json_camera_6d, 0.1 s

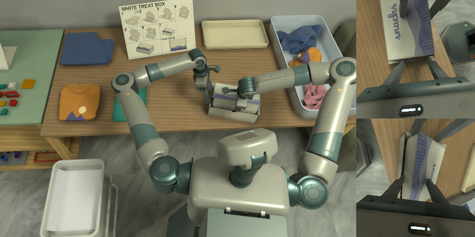R 299 -87 1366, 6 17 98, 18 -97 15, 77. L 162 -122 1412, 31 56 77, -19 83 -52, 76. Base. Camera 1981, 1 -53 -85
{"right": {"position": [0.299, -0.087, 1.366], "rotation": [-0.981, -0.173, 0.090, 0.185, -0.971, 0.152], "gripper": 0.077}, "left": {"position": [0.162, -0.122, 1.412], "rotation": [0.932, -0.012, -0.362, -0.192, 0.830, -0.523], "gripper": 0.076}, "base": [0.000, 0.000, 0.000]}

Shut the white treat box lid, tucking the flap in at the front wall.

{"right": {"position": [0.299, -0.087, 1.368], "rotation": [-0.981, -0.172, 0.091, 0.185, -0.968, 0.169], "gripper": 0.076}, "left": {"position": [0.161, -0.115, 1.421], "rotation": [0.937, -0.002, -0.350, -0.192, 0.832, -0.520], "gripper": 0.076}, "base": [0.000, 0.000, 0.000]}
